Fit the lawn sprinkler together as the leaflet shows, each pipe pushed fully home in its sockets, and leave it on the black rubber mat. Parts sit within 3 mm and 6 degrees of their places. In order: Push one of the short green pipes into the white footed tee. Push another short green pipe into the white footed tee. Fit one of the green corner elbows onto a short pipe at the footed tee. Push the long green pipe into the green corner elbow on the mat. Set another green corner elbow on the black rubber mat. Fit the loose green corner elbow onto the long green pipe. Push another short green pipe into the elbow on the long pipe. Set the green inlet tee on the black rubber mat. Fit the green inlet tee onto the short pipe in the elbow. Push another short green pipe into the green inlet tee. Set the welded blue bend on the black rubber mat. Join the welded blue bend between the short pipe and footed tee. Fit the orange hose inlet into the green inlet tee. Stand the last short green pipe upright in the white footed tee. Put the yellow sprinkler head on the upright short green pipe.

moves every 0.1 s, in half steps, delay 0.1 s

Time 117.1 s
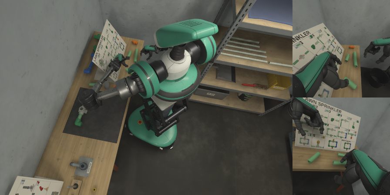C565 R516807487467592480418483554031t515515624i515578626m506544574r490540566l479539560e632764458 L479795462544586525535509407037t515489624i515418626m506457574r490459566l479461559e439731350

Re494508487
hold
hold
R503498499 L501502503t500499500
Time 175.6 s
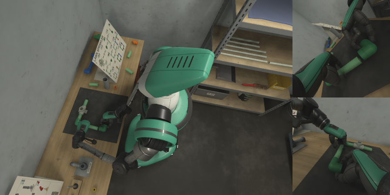C565 R446826342472584454405482525018t515524625i515568625m506545562r490542556l478542551e522771432 L416826342487596526479523405010t515471624i516437625m507457567r490460560l479460554e486766272

L500496500499500494500
L500496500498500495500m500500497l500499498
L500498500498500496500m500499498r500499499
hold
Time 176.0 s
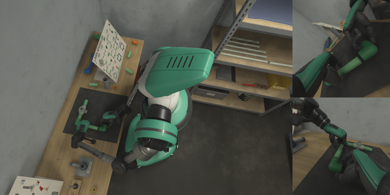C565 R446826342472584454405482525018t515524625i515568625m506545562r490542556l478542551e522771432 L416826342491596525479523405010t515471624i515437625m507456564r490459557l478459552e485765273

hold
Lm500499499r499499499l500499499
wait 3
Rt500512497
hold
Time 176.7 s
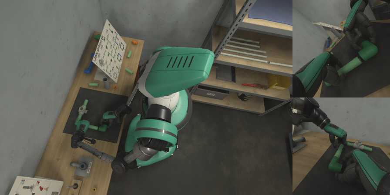C565 R446826342472584454405482525018t515524625i515568625m506545562r490542556l478542551e522771432 L416826342491596525480523405011t515471624i515437625m507455562r490458556l478458551e485765273

hold
L498498501499498498500
L497498503500496496500
L499498503501496497500
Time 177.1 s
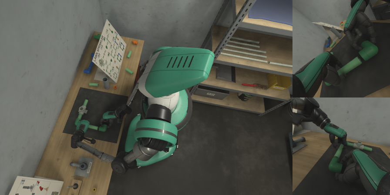C565 R446826342472584454405482525018t515524624i515568625m506545562r490542556l478542551e522771432 L416826342492597525481523405011t515471624i515437625m507455562r490458556l478458550e485765273

hold
hold
hold
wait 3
R496498500499500498500 Lt502487497r500499500
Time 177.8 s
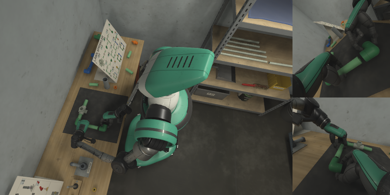C565 R446826342472584454405482525018t515524624i515568625m506545562r490542556l478542551e522771432 L416826342492596525482524404011t515471624i515437625m507455562r490458556l478458550e485765273

R489498500
R487498501
R489498500
R492498501
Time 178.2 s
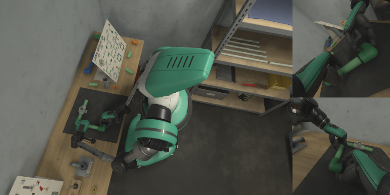C565 R444826342473584453405483525018t515524624i515568625m506545562r490542556l478542551e521770432 L416826342492596525482524404011t515471624i515436625m507455562r490457556l478458550e485765273

R492498501
R492500501t502512497
R492500501
hold
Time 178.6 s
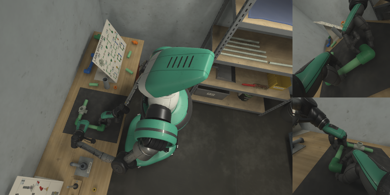C565 R443826343473584453405483525018t515524624i515568625m506545562r490542556l478542551e520770431 L416826342492596525482523404011t515471624i515437625m507455562r490457556l478458550e485765273

hold
hold
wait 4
R493500503
R486500504501498502500 L500500500
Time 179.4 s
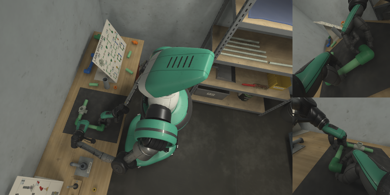C565 R442826343473584453405483525018t515524624i515568625m506545562r490542556l478542551e520770431 L416826342492596525482524404011t515471624i515437625m507455562r490457556l478458550e485765273

R486500504
R490500502
hold
hold
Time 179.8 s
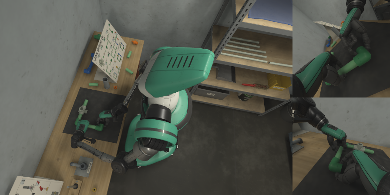C565 R439826343473584453405482524018t515524624i515568625m506545562r490542556l478542551e519770431 L416826342492596525482524404011t515471624i515436625m507455562r490457556l478458550e485765273

R498500501
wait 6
Rt501506499i501494499 Lt501494498i501506498
Rt499500500i500499500 Lt501500500i500501500
Rt500499500i500501500 Lt500501500i500499500
Rt500499500i500502500 Lt500501500i500498500
Rt500498500i500502500 Lt500502500i500498500
Rt500498500i500503500 Lt500503500i500497500
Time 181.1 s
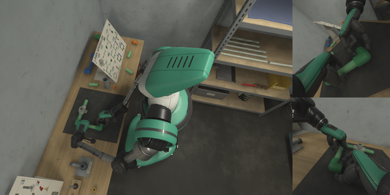C565 R439826344473584453405482524021t515522624i515570625m506545562r490542556l478542551e519770431 L416826342492596525482524404014t515473624i515434625m507455562r490457556l478458550e485765273

Rt500497500i500503500 Lt500504500i500495500m500501504r500502503l500501503
Rt500498500i500503500m500499505r500500503l501498502 Lm500502507r500503504
Rt500499500m500498507r500499504l501497503 Lm500502507r500502506l501502506
Rm500498507r500500505l500498505 Lm500500506r500500504l501501503
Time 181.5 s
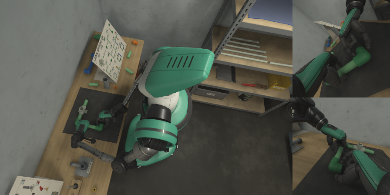C565 R439826344473584453405482524025t515519624i515573626m506544565r490542558l479540552e519770431 L416826342492596525482524404019t515477624i515429625m507457568r490460559l478459553e485765273

R504492505t500498500i500503500m500500506r500500504 L497492499t500503500i500497500m500500505r500500502l501502503
R508482514m500500505r500500503l500500502e500490520 L496476495r500500502l501501503
R513470529500504500500t500498500r500500502l501500502e505486533 L495460489499494498500r500500502
R518458542500510500500r500500502 L498452481497484493500r500500502
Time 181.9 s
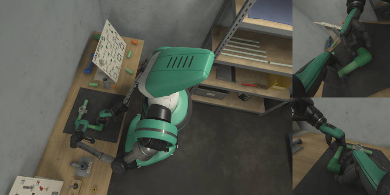C565 R440823346472584453405482524028t515518624i515576626m506543573r490542563l478539557e519769433 L415823341492596525482524404023t515480624i515426625m507457574r490460564l479461558e485765272

R526450559500518500500t500501500i500498500r500498503l501500502 L505450472495474485500r500500502l500500501
R532446573500528500500 L510450463496462480500
R534446583502534499500r500499501l500500501e541484543 L514456457496452476500
R532450584502538499500t500501500e538484538 L516462456499450472500
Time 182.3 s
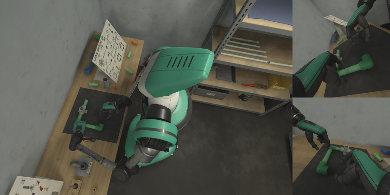C565 R446813359466584458410482539026t515518624i515575626m506543574r490540566l479539559e525766442 L417813335498598521507521402023t515480624i515426625m507457574r490460566l479461559e488763264

R530454583502542499500e537486530 L516468456501448471500
R528460584502544499500e536490522 L518472457503448472500
R527462582502546499500e531492517 L520476456507448471500
R528462579502548499500e525496511 L521478454510448472500
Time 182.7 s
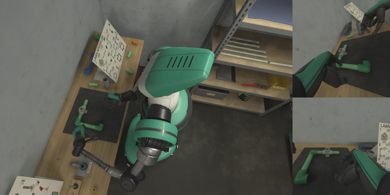C565 R451804377456585471425482564026t515519624i515575626m506543574r490540566l478539559e533763449 L421806326509597523546517413023t515480624i515426625m507457574r490460566l479461559e497761253

R528462579502548499500 L520478452511448475500
R527464578502548499500 L524478450514450477500
R526464578502550499500 L526476449515452478500
R525466577502550499500e509500500 L526478449515456480500
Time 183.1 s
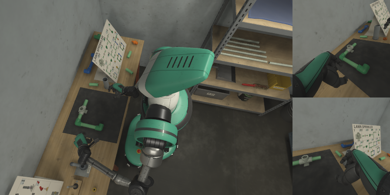C565 R457796395449585488450483585026t515519624i515575626m506543574r490540566l478539559e538762451 L426801316515592537577512438023t515480624i515426625m507457574r490460566l479461559e508757244

R527470578501550497500e508498503 L525478452513466485500
R530476579501550497500e513500501 L524478455509478492500
R534486579501550497500e534512487 L520482461505488496500
R538496577500550500500e552522475 L515486469
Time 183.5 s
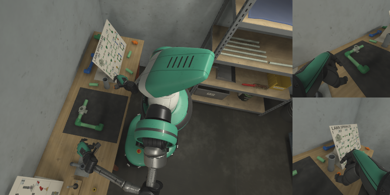C565 R463790412449586506483483597026t515519624i515575626m506543574r490540566l478539559e541761452 L431796306514587548590509458023t515480624i515426625m507457574r490460566l479461559e521752237

R542508576500548500500e571528458 L511490480
R544520577501548497500e576530445
R548530575501548497500e574526439
R551540572502548499500e571524432
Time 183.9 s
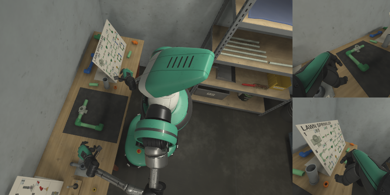C565 R472792428455587522516484597026t515519624i515575626m506543574r490540566l478539559e555766445 L433795302514587548591509459023t515480624i515426625m507457574r490460566l479461559e524750235

R553546571502544499500e568520422
R553552571501542497500e563518414
R552556569501540497500e552516410
R550556563502534499500e540512406
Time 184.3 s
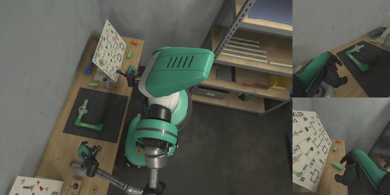C565 R483801444464587534544483588026t515519624i515575626m506543574r490540566l478539559e569770430 L433795302514587548591509459023t515480624i515426625m507457574r490460566l479461559e524750235

R543556553502526499500e528510414
R534554542500518500500e516504443
R523548527500510500500
R512538512
